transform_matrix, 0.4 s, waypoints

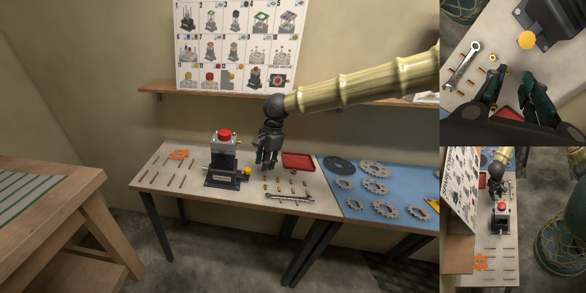R 645 -167 80, 1 1 -100, 94 34 1, 35. Camera 139 1 509, 82 2 -57, 2 -100 0
matrix: -0.342 0.940 0.009 0.645 0.940 0.342 0.010 -0.167 0.006 0.012 -1.000 0.080; gripper: 0.035

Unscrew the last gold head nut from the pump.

matrix: -0.355 0.935 0.008 0.664 0.935 0.355 0.011 -0.126 0.008 0.012 -1.000 0.177; gripper: 0.049
